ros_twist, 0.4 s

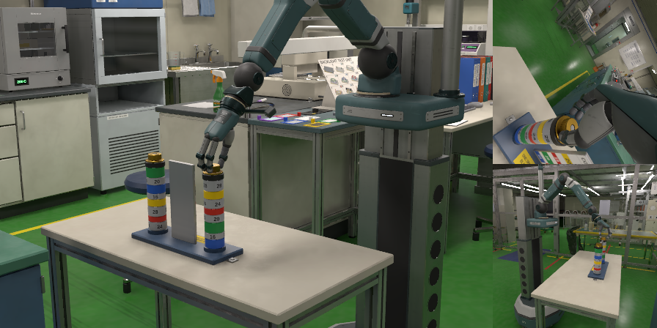R 682 -36 237, 5 -23 -97, 97 24 -1, 36, tips 17 20 125, 21 70 125, 4 71 125. Base. Camera 1730 1158 593, -68 -70 -22, -72 70 -1

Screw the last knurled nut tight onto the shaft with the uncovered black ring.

twist: {linear: {x: -0.024, y: -0.017, z: -0.003}, angular: {x: 0.01, y: 0.00, z: -0.03}}
gripper: {position: 0.028}
thumb: {thumb_x: -0.005, thumb_y: -0.018, thumb_z: 0.001}
index: {index_x: 0.000, index_y: -0.009, index_z: 0.000}
middle: {middle_x: 0.000, middle_y: -0.010, middle_z: 0.000}
cmd_vel: {linear: {x: 0.000, y: 0.000}, angular: {z: 0.000}}
